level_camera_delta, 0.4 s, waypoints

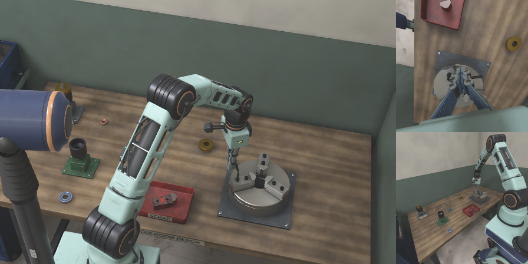R 153 1447 1251, 0 100 -1, -28 1 96, 0. Base. Camera 1592, 2 72 69, 100 -3 0

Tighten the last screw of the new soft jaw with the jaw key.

R561500451501500500500 B500500500
